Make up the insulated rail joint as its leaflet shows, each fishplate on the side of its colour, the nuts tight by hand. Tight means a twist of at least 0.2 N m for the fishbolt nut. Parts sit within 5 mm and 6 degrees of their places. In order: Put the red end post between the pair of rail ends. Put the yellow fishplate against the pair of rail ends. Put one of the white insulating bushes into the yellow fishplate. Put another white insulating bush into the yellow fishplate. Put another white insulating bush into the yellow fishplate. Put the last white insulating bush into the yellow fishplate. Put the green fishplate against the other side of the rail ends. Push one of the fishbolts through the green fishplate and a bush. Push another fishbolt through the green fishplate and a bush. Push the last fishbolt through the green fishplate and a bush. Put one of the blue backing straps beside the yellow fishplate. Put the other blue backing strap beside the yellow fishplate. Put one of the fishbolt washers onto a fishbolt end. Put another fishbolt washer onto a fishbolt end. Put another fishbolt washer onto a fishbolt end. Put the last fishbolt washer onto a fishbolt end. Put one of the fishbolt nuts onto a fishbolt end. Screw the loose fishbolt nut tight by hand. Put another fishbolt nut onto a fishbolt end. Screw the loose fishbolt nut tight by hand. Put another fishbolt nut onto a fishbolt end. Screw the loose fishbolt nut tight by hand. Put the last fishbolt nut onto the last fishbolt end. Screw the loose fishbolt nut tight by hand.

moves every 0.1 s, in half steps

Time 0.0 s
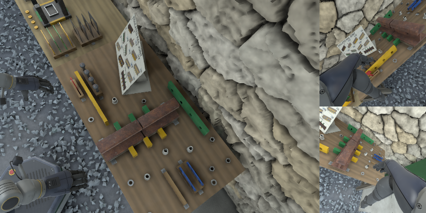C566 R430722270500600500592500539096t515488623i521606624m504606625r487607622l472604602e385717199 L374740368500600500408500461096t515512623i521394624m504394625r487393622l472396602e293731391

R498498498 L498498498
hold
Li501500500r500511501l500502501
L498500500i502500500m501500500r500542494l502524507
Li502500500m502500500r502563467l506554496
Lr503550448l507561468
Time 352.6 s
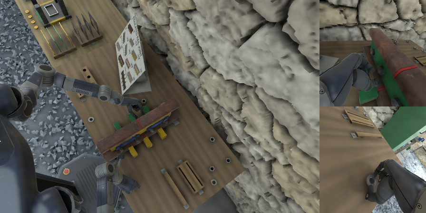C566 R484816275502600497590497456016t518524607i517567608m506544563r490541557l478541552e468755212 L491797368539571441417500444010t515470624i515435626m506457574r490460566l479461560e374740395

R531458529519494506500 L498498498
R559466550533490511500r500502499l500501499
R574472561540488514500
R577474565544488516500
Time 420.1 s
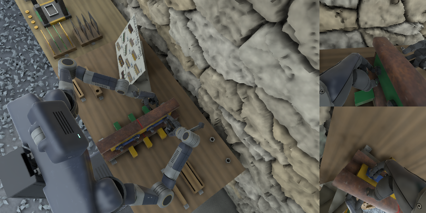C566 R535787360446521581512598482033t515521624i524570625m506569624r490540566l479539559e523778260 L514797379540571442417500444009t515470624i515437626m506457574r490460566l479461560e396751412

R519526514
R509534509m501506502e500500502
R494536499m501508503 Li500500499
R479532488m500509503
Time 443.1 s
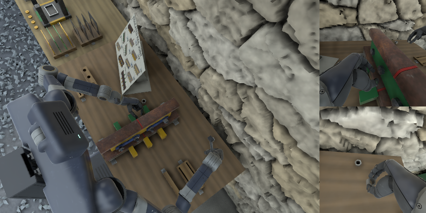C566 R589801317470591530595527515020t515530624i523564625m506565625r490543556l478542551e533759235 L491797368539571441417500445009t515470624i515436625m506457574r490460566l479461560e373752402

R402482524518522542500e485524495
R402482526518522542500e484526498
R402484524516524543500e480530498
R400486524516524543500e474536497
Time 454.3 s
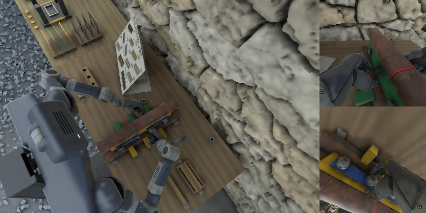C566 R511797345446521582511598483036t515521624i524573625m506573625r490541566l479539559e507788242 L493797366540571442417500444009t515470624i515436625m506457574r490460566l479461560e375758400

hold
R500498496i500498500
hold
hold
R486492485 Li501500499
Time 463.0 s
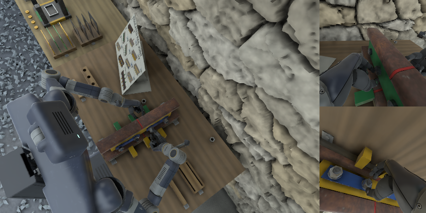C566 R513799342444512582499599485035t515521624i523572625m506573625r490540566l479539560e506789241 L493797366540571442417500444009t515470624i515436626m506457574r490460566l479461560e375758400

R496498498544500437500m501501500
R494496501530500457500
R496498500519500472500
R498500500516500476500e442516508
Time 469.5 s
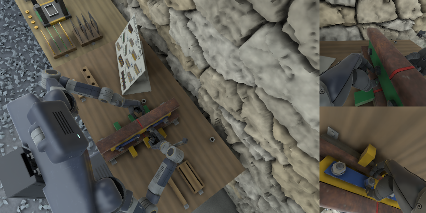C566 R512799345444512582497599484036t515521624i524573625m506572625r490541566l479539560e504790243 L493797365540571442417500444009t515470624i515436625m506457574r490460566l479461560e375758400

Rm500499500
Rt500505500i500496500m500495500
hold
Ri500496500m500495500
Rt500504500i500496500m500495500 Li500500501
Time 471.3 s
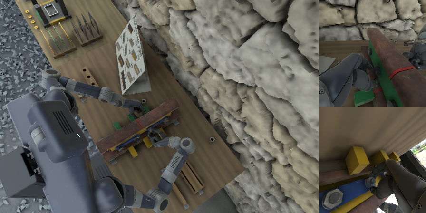C566 R512799345438509578447569450015t503532622i523561624m510563625r491540559l479540553e518782253 L493797365540571441417500444009t515470624i515436625m506457574r490460566l479461560e375758400

Rt521539481m495478489r499501498l500501499
R504498496t521538482m495478488 Li500500501
Rt511519494i499492497m496489495r500500499
Rt499500500i500499500m501500500r501499501l500499501
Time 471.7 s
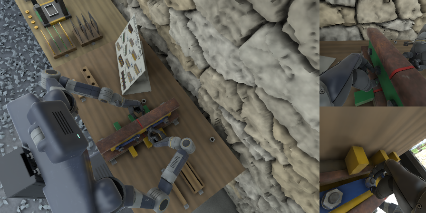C566 R512799345438508578447569450015t505532622i524562624m505561624r490541557l479541552e518782253 L493797365540571442417500444010t515470624i515435625m506457574r490460566l479461560e375758400

Rt499498500i500501500m505503501
Rt499497500i499502500m502504501r500500501
Rt500497500i499503500m501503500
Rt504491500i500509500m500507499r500500502l501500502
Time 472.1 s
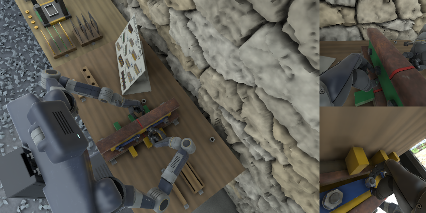C566 R512799345438508578446568450021t503529622i524565624m510566626r491540558l478539553e518782253 L493797365540571442417500444009t515470624i515436626m506457574r490460566l479461560e375758400

Rt508492501i500511500m499507499l501500503
Rt509495502i500506501r499501504l500499503
Ri500500501m497504501r499500504l500499503
Rt504500501m497504501r500500504l500500502
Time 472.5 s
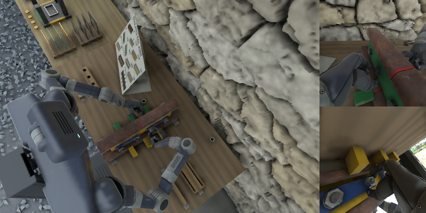C566 R512798345438508578446568450037t512521624i524573625m508572625r490540562l479539556e518782253 L493797365540571442417500444009t515470624i515436626m506457574r490460566l479461560e375758400

R501500492m497503500r500500502l500500502
R508500483m499500500r500500502
R512500477m500498500r500500502l500500502
R514500475e505496485
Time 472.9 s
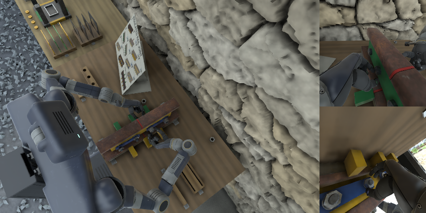C566 R514799342438508578446568450037t514521624i524572625m506574625r490540565l478539559e518782252 L493797365540571442417500444009t515470624i515436626m506457574r490460566l479461560e375758400

R510498481i500501500
Rt501501500 Li500500499
hold
hold
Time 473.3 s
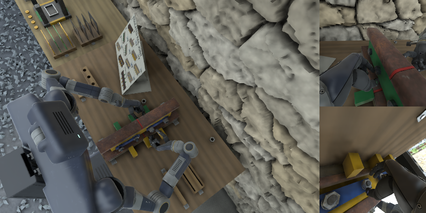C566 R515799340438508578446568450036t515521624i524573625m506573625r490540566l478539559e518782250 L493797365540571442417500444009t515470624i515436625m506457574r490460566l479461560e375758400

R502498496t500499500 L498498498
R511486485t500499500e513486489 L489492511
R524474474500498496500e528470479 L480490526i500500501
R542476478502484484500e555442490 L484492522
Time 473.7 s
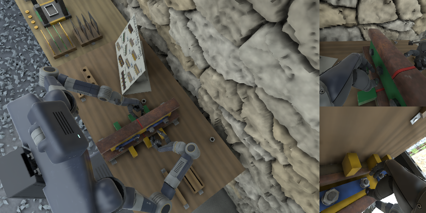C566 R518796337438509578447569450037t515521624i524573625m506573625r490540566l478539559e521779248 L491796368539571441417500445009t515470624i515436625m506457574r490460566l479461560e373752402

R559484490505472471500e573418511
R566494499506466463500e569412527
R565498504506464461500e552424539
R561500504506464461500e536438543
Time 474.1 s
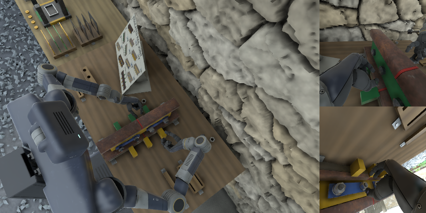C566 R531795336425524561480580444037t515521624i524573625m506573625r490540566l478539559e535761253 L491796369539571441417500445009t515470624i515435626m506457574r490460566l479461560e372750403

R559500504508466461500e528446541
R559502504508466461500
R559504504506464459500
R559506504506464459500
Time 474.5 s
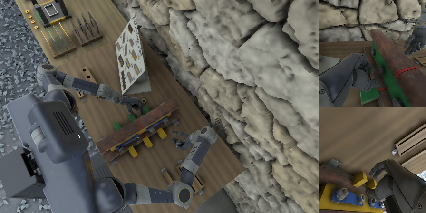C566 R545796336421545541520583448037t515521624i524573625m506573625r490540566l478539559e540750261 L490796369539571441417500445009t515470624i515435626m506457574r490460566l479461560e372750403

R559506504506466461500
R557508504506466461500
R557508504508464461500
R557508504508464461500
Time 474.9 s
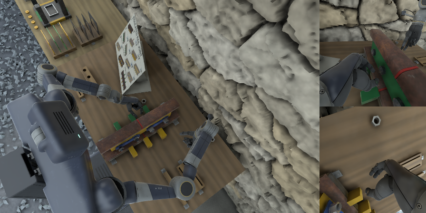C566 R558799337428566523556574463037t515521624i524573625m506573625r490540566l478539559e542744265 L490796369539571441417500445009t515470624i515435626m506457574r490460566l479461560e372750403

R555508503506466459500
R555508503506466459500
R555508503508466461500
R555510503508464461500
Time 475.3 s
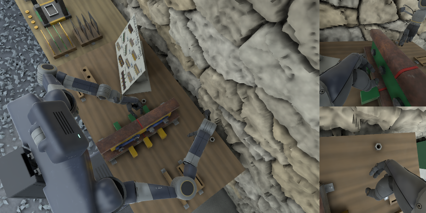C566 R570801337444582511580557482037t515521624i524573625m506573625r490540566l478539559e543741264 L490796369539571441417500445009t515470624i515435626m506457574r490460566l479461560e372750403

R554510501506464461500
R552510501506466461500
R552510501508466461500
R552512501508464461500e501502474
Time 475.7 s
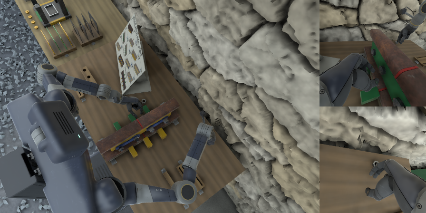C566 R585805338472596502595527512037t515521624i524573625m506573625r490540566l478539559e543742260 L490796369539571441417500445009t515470624i515435626m506457574r490460566l479461560e372750403

R554512501508464461500
R554510499508466461500
R550512499508468461500
R542510498507474469500
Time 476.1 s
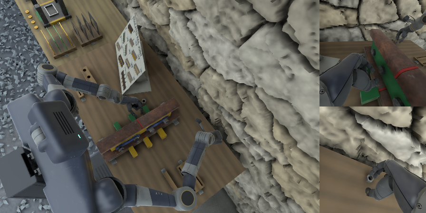C566 R597807338497600503594502535037t515521624i524573625m506573625r490540566l478539559e542744254 L491796369539571441417500445009t515470624i515435626m506457574r490460566l479461560e372750403

R530506499504480478500
R514502499503490488500
hold
hold
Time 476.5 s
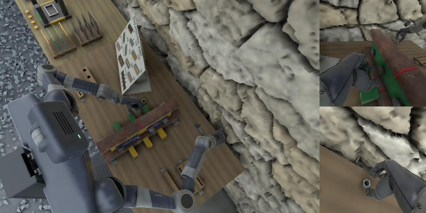C566 R603808338511599506588488547037t515521624i524573625m506573625r490540566l478539559e542746251 L491796369539571441417500445009t515470624i515435626m506457574r490460566l479461560e372750403

R500500498500500500500
hold
hold
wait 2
R498496500
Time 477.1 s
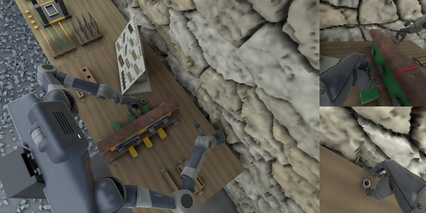C566 R603809338511599506588488547037t515521624i524573625m506573625r490540566l478539559e542746251 L491796369539571441417500445009t515470624i515435626m506457574r490460566l479461560e372750403

hold
R498498500
hold
hold
R498516500500506500500
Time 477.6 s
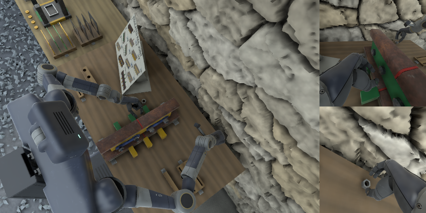C566 R603809338511599506588488546037t515521624i524573625m506573625r490540566l478539559e542746252 L491796369539571441417500445009t515470624i515435626m506457574r490460566l479461560e372750403

R498534500500510500500
R498534500500508500500
R500522500e497506512
R500510500
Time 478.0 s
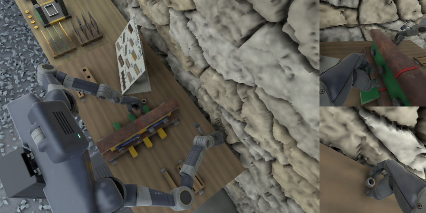C566 R603815339511599505590488542037t515520624i524573625m506573625r490540566l478539559e541749254 L490796369539571441417500445009t515470624i515435626m506457574r490460566l479461560e372750403

R498504498
hold
Rt500501500
Rt500504500i500496500m500496500
Rt500505500i500495500m500495500
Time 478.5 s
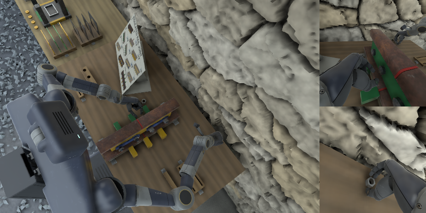C566 R603815339510599505590488542034t514521624i524571625m506571625r490540566l478539559e541749255 L490796369539571441417500445009t515470624i515435626m506457574r490460566l479461560e372750403

Ri500495500m500495500
Rt501505500i500495500m500495500
Rt501505500i500495500m500495500
Rt500505500i500494500m500495500
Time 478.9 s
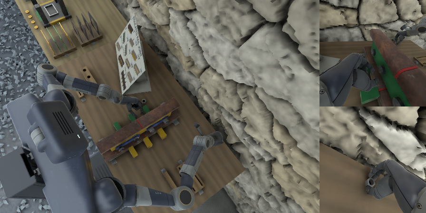C566 R603815339510599505590488542025t515525625i524565626m506565626r490540566l478539559e541749255 L490796369539571441417500445009t515470624i515435626m506457574r490460566l479461560e372750403

Rt500501500i500494500m500495500
Rt501506499i499498499m500498499
Rt502515496i499495498m500495497r500500497l501501498
Rt502523493i498492497m500492496
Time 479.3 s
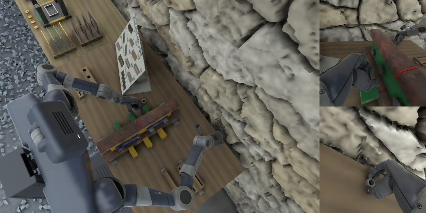C566 R603815339511599505590488542022t515526624i524563625m506563625r490540565l479539558e541749255 L490796369539571441417500445009t515470624i515435626m506457574r490460566l479461560e372750403

Rt502523493i499490497m500491496r500500497l501501497
Ri498489496m500490496r500500497
Rr500500497l500500498
Rr500500497l500500498
Rr500500497l500500498
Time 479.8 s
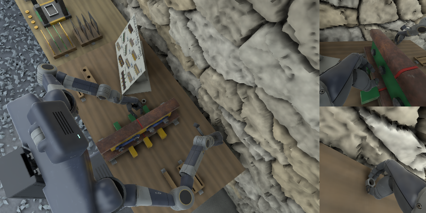C566 R603815339511599505590488542021t515527624i524563625m507563625r490540561l479540555e541749255 L490796369539571441417500445009t515470624i515435626m506457574r490460566l479461560e372750403

R498498498 L498492498
R498478496r500501497l500501498 L498460498
R495454494t502519495i499491497m499491497l500501498 L500432498
R476442482t501515496i499492498m499493497l500501498 L498450496
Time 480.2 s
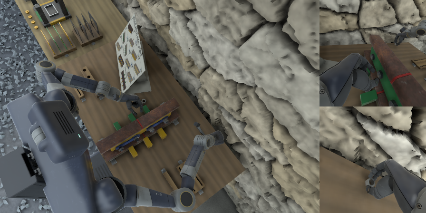C566 R603810338511599505590488542021t515527624i524563625m506563625r491541557l479541553e541747253 L491788369539571441417500444009t515470624i515435626m506457574r490460566l479461560e372746404

R455444470r499501499e503476449 L498482496
R444446461t501517496l500501499e500476444
R444452461t501519495i499491497m500491497r499501499e497480448
R465472475t502521494i498490497r500502499
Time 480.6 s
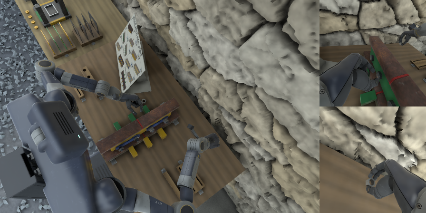C566 R591798331511599506590487542020t515528624i524562625m506563625r490542556l478542551e541743241 L490786369539571441417500445009t515470624i515435626m506457574r490460566l479461560e372745404

R487490491t502522493i498489497m500490496
Rt501517495i498493498m500490496
Rt501514496i499494498m500492497
hold
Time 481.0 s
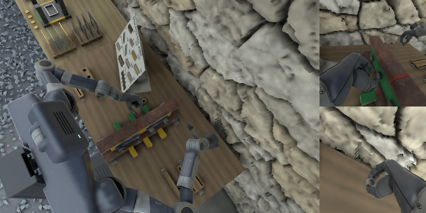C566 R590798330511599505590488542020t515528624i524562625m506564625r490543556l478542551e541742240 L491786369539571441417500445009t515470624i515435626m506457574r490460566l479461560e372745405

hold
Rt500514496
L496498500
hold
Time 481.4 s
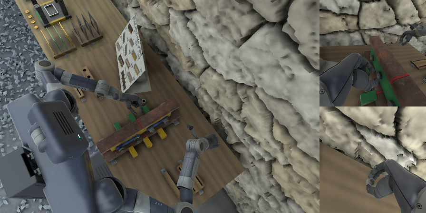C566 R590798330511599505590488542020t515527624i524562625m506564625r490543556l478542551e541742240 L490786369539571441417500445009t515470624i515435626m506457574r490460566l479461560e372744404

hold
hold
B496500500
B486500500
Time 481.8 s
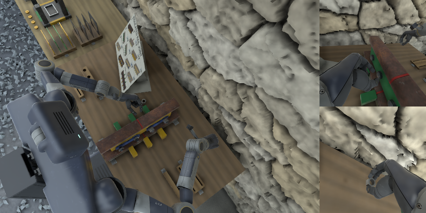C566 R590798330510599505590488542020t515527624i524562625m506564625r490543556l478542551e541742239 L490786369539571441417500445009t515470624i515435626m506457574r490460566l479461560e371744404

B472500500
B459499500
R491492493 B449499500
B443499500
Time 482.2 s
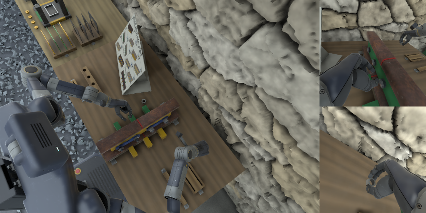C566 R573798318511599505590488542020t515527624i524562625m506564625r490543556l478542551e527742229 L473786358539571441417501445009t515470624i515435626m506457574r490460566l479461560e357744394

B442499500
B444499500
L504502502 B451499500
B460500500
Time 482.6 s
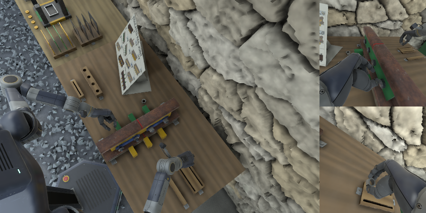C566 R554797305511599505590488542020t515527624i524562625m506564625r490543556l478542551e507742216 L454786344540571441417501445009t515470624i515435626m506457574r490460566l479461560e338744381

B473500500
B487500500
hold
hold
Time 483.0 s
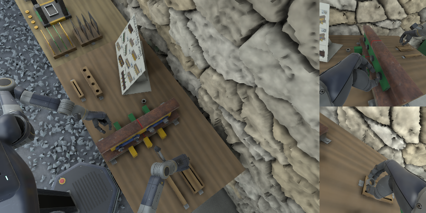C566 R550798302511599505590488542020t515527624i524562625m506564625r490543556l478542551e500742212 L450786341540571441417500444009t515470624i515435626m506457574r490460566l479461560e331744377

hold
hold
hold
hold
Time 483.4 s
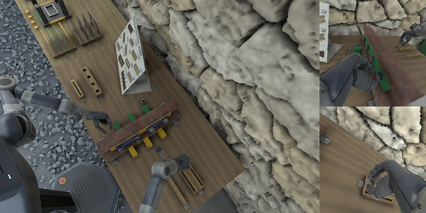C566 R550798302511599505590488542020t515527624i524562625m506564625r490543556l478542551e501742212 L450786341540571441417501445009t515470624i515435626m506457574r490460566l479461560e331744377

hold
hold
hold
R484494500505506510500 L495540494
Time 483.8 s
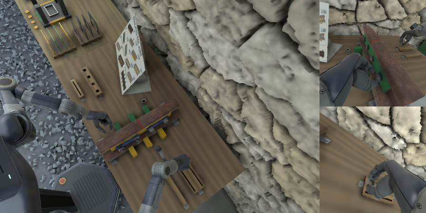C566 R550798303510599506590489541020t515527624i524562625m506564625r490543556l478542551e501742212 L450787342539571441417501445009t515470624i515435626m506457574r490460566l479461560e331744377

R466488499508512519500 L493574489
R448484501513518531500 L493554491
R434482505518522540500
R428482503518526542500t499515496m500491496e495510492
